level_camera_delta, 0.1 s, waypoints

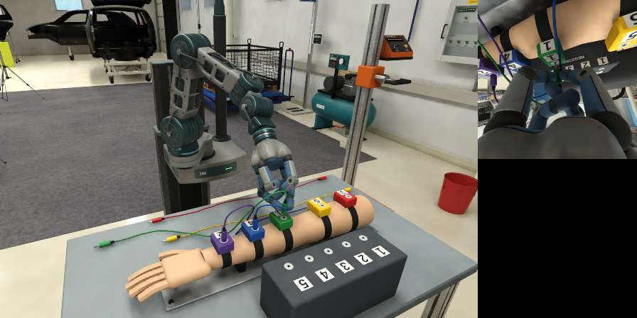R 111 388 593, 24 70 -68, 69 -61 -38, 0, tips 0 -15 156, 19 0 159, 0 -16 128, 24 0 98. Base. Camera 552, 0 42 91, 100 -1 0

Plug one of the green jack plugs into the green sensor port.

R500506500t500516490i484500492m500498498r500500502 B500500499
